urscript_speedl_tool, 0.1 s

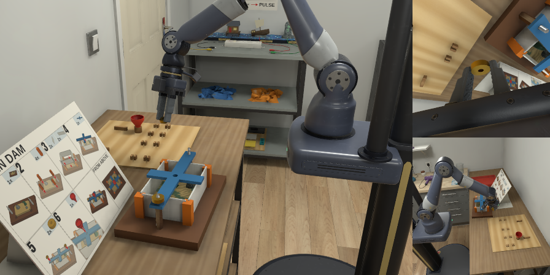R -128 484 1194, -18 94 -30, 65 -12 -75, 29. Base. Camera 1492, 0 42 91, 100 -1 0

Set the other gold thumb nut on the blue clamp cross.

speedl(in_tool([-0.060, 0.287, 0.058, -0.34, -0.32, -1.26]), a=5)
rq_move(254)
set_base([0.000, 0.000, 0.00])
